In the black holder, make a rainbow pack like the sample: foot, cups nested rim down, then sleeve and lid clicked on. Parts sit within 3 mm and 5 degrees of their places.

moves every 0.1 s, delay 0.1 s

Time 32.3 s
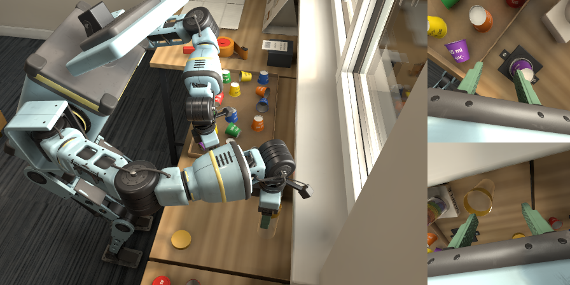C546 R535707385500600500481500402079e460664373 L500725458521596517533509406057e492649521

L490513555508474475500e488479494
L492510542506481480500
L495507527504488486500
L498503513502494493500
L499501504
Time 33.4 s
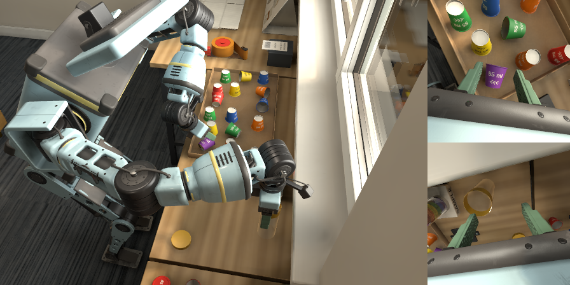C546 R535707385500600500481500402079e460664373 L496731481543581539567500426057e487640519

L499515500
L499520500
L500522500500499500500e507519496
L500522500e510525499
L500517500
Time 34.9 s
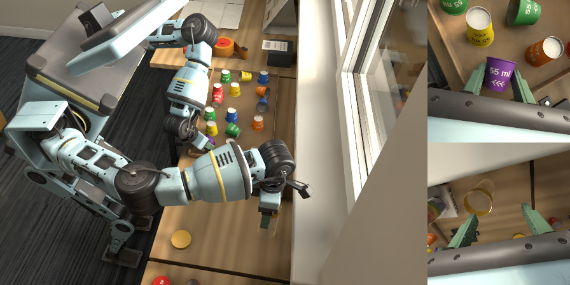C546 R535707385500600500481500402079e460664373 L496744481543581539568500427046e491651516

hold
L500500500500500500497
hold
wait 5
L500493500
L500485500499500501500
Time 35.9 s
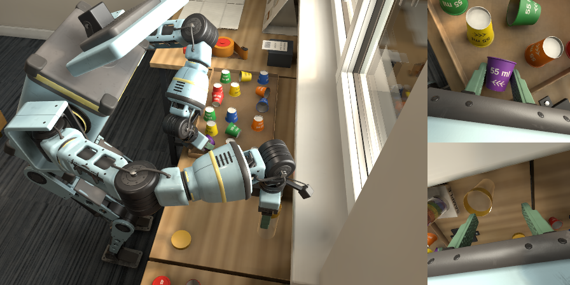C546 R535707385500600500481500402079e460664373 L496744481543581539568500427043e491651517

L500479497496500505500
L500478494492500509500
L501483489486500516500
L501490485481500522500
L501495483478500526500e514516547
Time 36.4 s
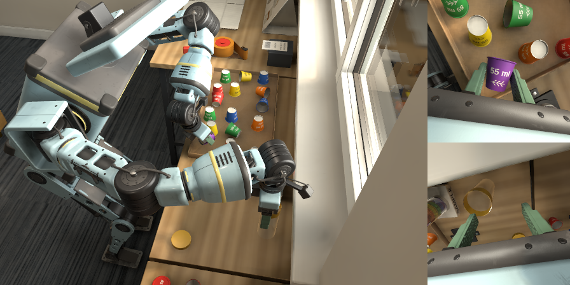C546 R535707385500600500481500402079e460664373 L496735478531591529568500426043e493647528

L500496481477500527500e513526543
L500495480476500527500e511532541
L500495480476500527500
L501493481476500526500
L500492481475500526500
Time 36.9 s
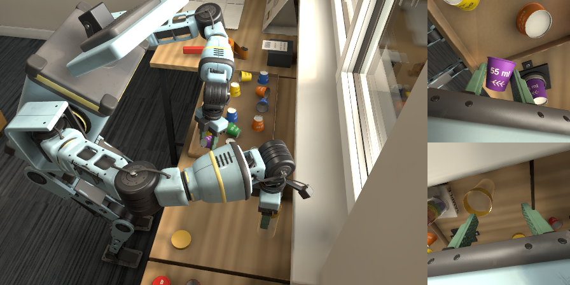C546 R535707385500600500481500402079e460664373 L496732468483598488567502426043e500661550

L500491481475500526500
L501490482476501526500
L502489483476501525500
L502489484478500524500
L501491488483500518500
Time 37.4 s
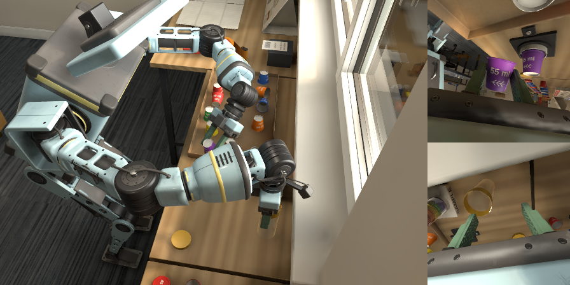C546 R535707385500600500481500402079e460664373 L497726457439560448566500425043e500691557

L500494492489500512500
L500497496495500506500
hold
hold
L499501500500500500500
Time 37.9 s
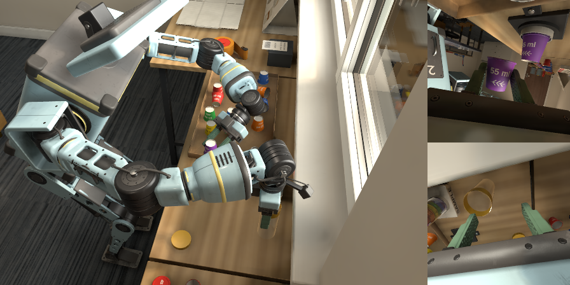C546 R535707385500600500481500402079e460664373 L497723454431542441566500425043e499697555

hold
L501500497e501496497
L503500490
L505500480
L508501470
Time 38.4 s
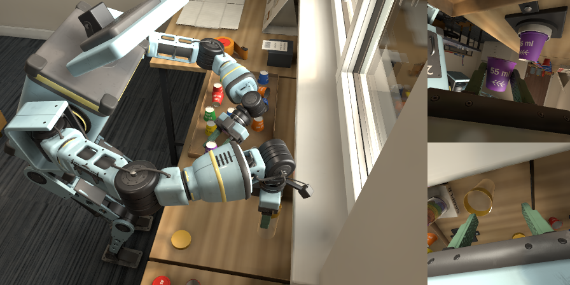C546 R535707385500600500481500402079e460664373 L498723450431542440566500425043e499696550

L509502468
L507505473
L504512483
L502519492
L501523498
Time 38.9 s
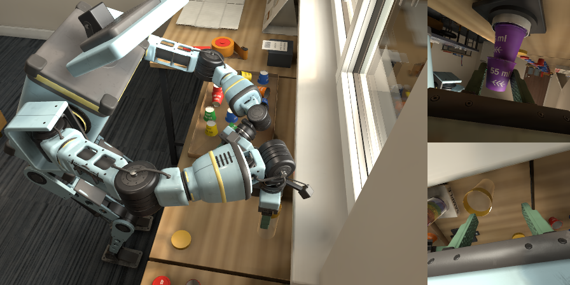C546 R535707385500600500481500402079e460664373 L501728438431542441566500424043e498698536

L500524500e497509496
L500520500
L500513500
L500507501500500500513
hold
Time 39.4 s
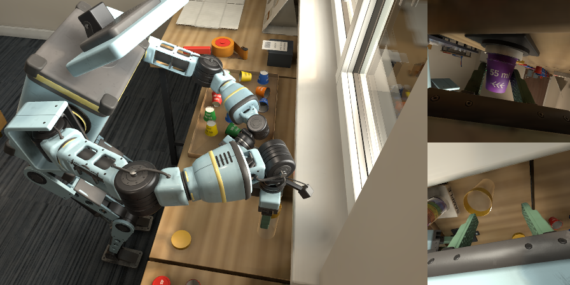C546 R535707385500600500481500402079e460664373 L501737438431542440566500425044e496701534

hold
L501500500
hold
hold
hold
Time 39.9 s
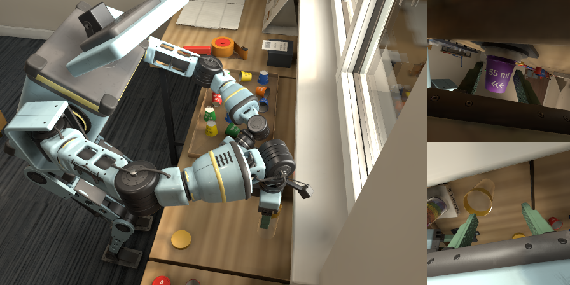C546 R535707385500600500481500402079e460664373 L501737438431542441566500424056e496702534

hold
L500493500
L500484500
L500473502500500499500
L501468506501500497500
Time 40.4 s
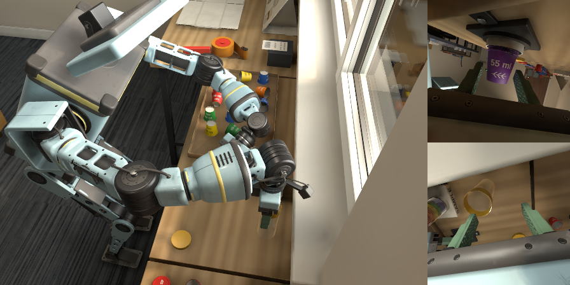C546 R535707385500600500481500402079e460664373 L501731439431542441566500424056e497699536

L504473518502502492500e508475520
L507484532504505486493
L509495546505507479500
L511504556507509475500
L513508561508511474500e499472545
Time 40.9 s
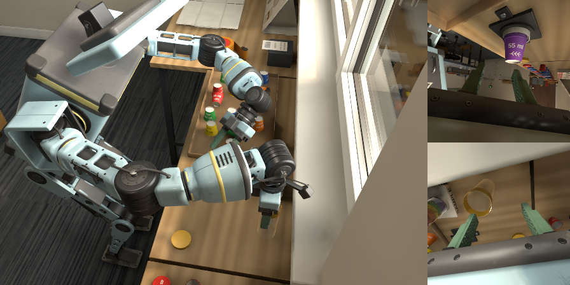C546 R535707385500600500481500402079e460664373 L505724457443566451556487418049e501686553

L513508561509512474500e496472543
L513508561510513474500e494475538
L513508561511514475500e491479537
L514506562512515477500e489480535
L514506562513515478500e488483532
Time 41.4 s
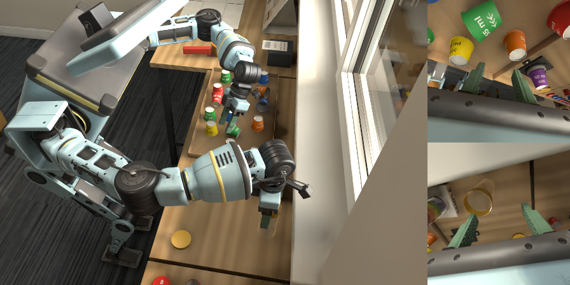C546 R535707385500600500481500402079e460664373 L512728487469591473530482406049e498675571

L514505559514514479500e487483529
L512504554514513481500
L509503541511511486500
L506502527507507492500
L504501513504504496500
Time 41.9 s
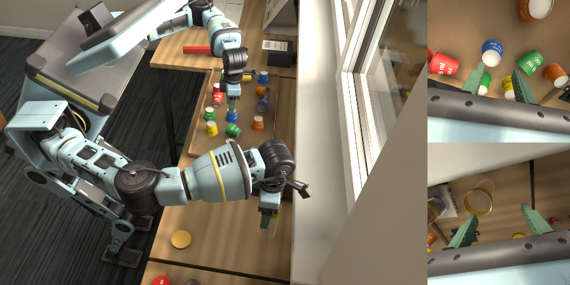C546 R535707385500600500481500402079e460664373 L518730515499600498503498400049e490668588

hold
L500500500
hold
L500501500
L501505501
L502511502
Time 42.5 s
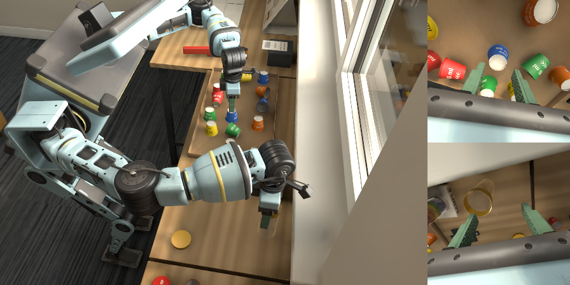C546 R535707385500600500481500402079e460664373 L519730516500600500502500400049e490668588

L502517502
L501521501
L501519500
L500513500
L500506500
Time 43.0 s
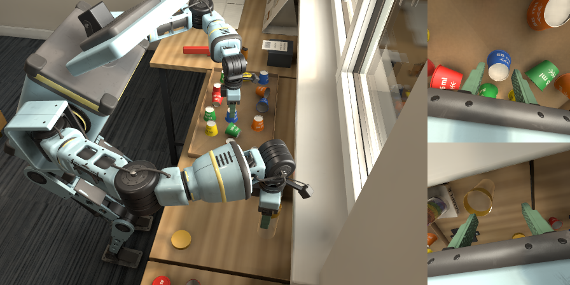C546 R535707385500600500481500402079e460664373 L519739517500600500502500400049e491672588

Le500497500
L500500500500499500500
L500500500500499500493
hold
hold
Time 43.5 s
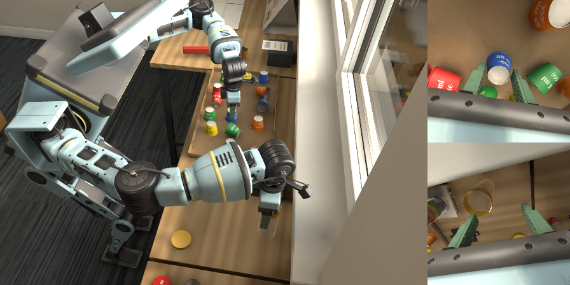C546 R535707385500600500481500402079e460664373 L519740517500600500502500400042e491672588

hold
hold
hold
L500500500500500500497
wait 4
L500492500
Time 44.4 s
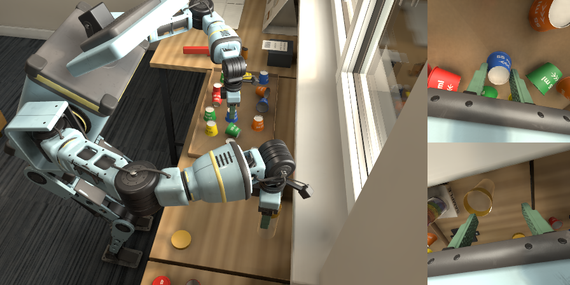C546 R535707385500600500481500402079e460664373 L519740517500600500503500400039e491672588

L500482500
L500470496500501500500
L498464490
L495468476500503500500e507484482
L492476461500505500500e512485471
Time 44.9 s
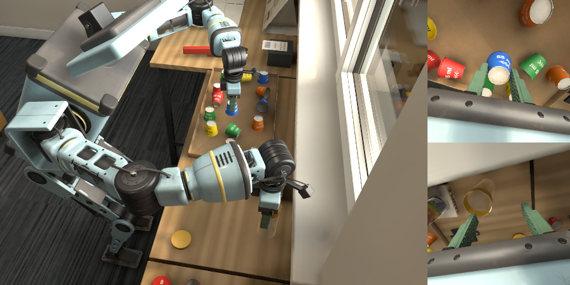C546 R535707385500600500481500402079e460664373 L518726512500600500500500400039e492666585

L490484448500507500500e516487457
L487490440500508500500e517492447
L486493436500508500500e514494444
L487493436500509500500e510494442
L487492437500509500500
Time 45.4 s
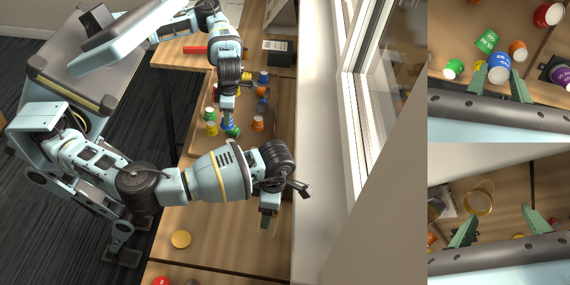C546 R535708385500600500481500402079e460664373 L512720484500600500488500401039e498661563

L487492436499508500500
L486494437499508500500
L487494438499508500500e492499439
L488498445500507500500e488498446
L491503455500506499500
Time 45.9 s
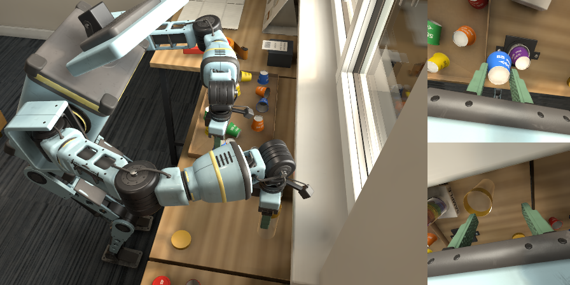C546 R535707385500600500481500402079e460664373 L505717451499600500472500404039e498660531

L494508471499504499500
L497510486499502500500
L500507496
hold
hold
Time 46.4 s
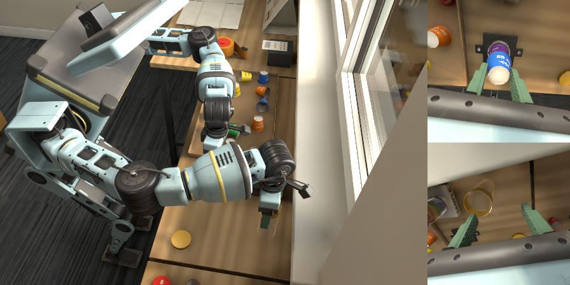C546 R535707385500600500481500402079e460664373 L503720440500600500468500405039e494663517

L500500500
L500501500
L500505500
L500510500
L500518500
L500524500
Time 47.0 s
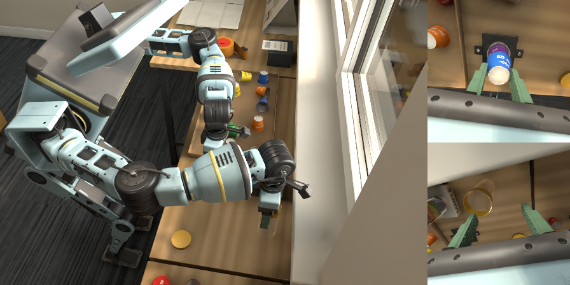C546 R535707385500600500481500402079e460664373 L503723440500600500468500405039e494664517

L500524500
L500520500
L500514500
L500508500500500500517
L500503500
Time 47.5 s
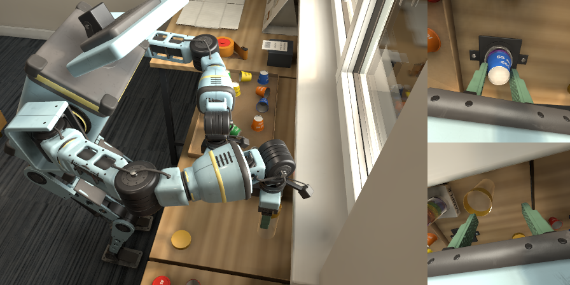C546 R535707385500600500481500402079e460664373 L503733440500600500468500405040e495671516

hold
hold
hold
hold
hold
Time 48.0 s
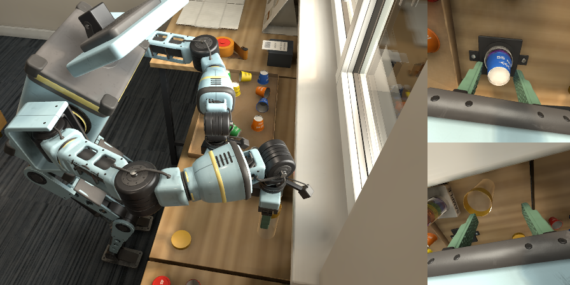C546 R535707385500600500481500402079e460664373 L503734440500600500468500405056e495671516

L500500500
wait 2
L500492500
L500483500e499488502
L501472503e499480502
L503467508500498500500
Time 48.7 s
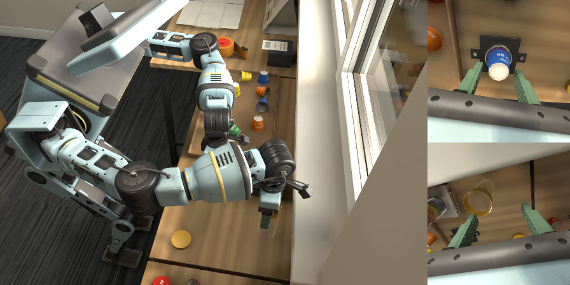C546 R535707385500600500481500402079e460664373 L503727440500600500468500405056e495666517

L508472520500495500500
L513483534500491500500
L519494547500488500500
L521502555500486500500e510498551
L522506559500485500500e507500555
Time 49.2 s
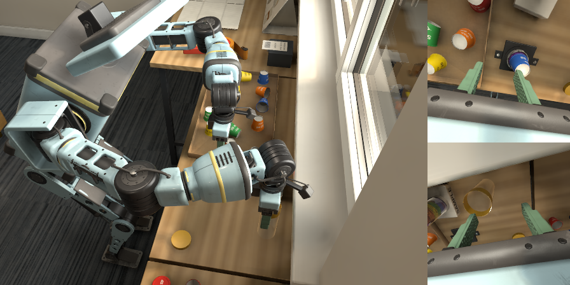C546 R535707385500600500481500402079e460663373 L511719460500600499485499401056e499662536

L522506559500486500493e503501553
L523506558501486501500e499502551
L523505558501485501500e496503549
L523505559500485500500e493502548
L523505559500485500500
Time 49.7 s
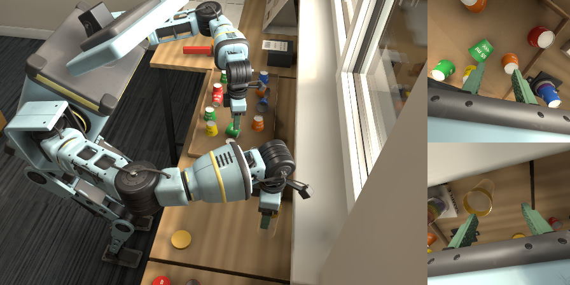C546 R535707385500600500481500402079e460664373 L523722491500600499512499401049e498663565

L522505559501485500500
L522506558501485500500
L523506558500485500500e485504537
L523506558500486500500e485503533
L523505558501486500500e485504529
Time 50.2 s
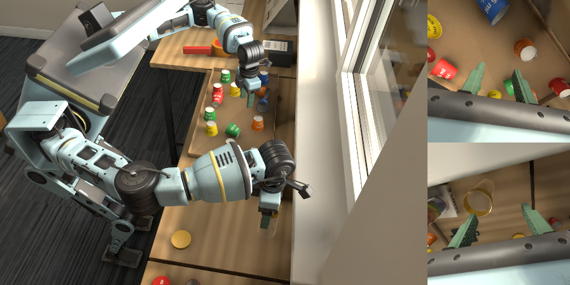C546 R535707385500600500481500402079e460664373 L535725522500600499539499408049e491665586

L522505558501485500500e485506527
L522505558500485500500e486505523
L522506558500485500500e487504520
L523506558501485500500e490504514
L523506558501486500500e493505510
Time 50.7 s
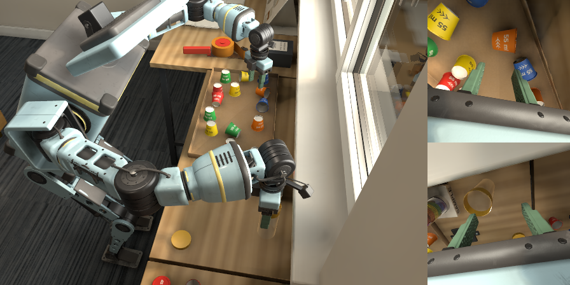C546 R535707385500600500481500402079e460664373 L548728554499600500563500422049e484668597

L521505555500486499500e495504508
L519505551500487499500
L515504539501490500500
L510503525501494500500
L505501511
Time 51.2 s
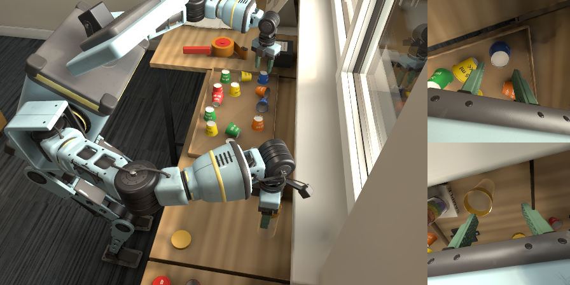C546 R535707385500600500481500402079e460664373 L557731577500600500577500436049e483670599

L502500504500499499500
hold
hold
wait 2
L500504499
L501510498
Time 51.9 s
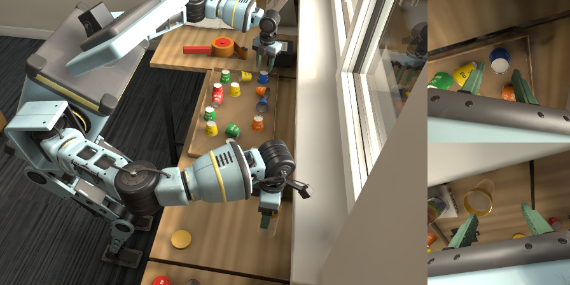C546 R535707385500600500481500402079e460664373 L557731578501600500578499437049e483671599

L501517497
L502520498
L501518499
L500512500
L500506500
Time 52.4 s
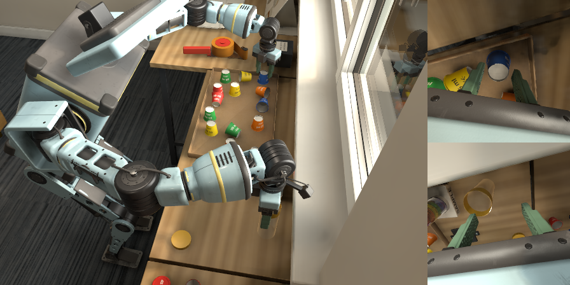C546 R535707385500600500481500402079e460664373 L558739577500600500578500437049e484675598

hold
L500500500
L500500500500500500493
hold
hold
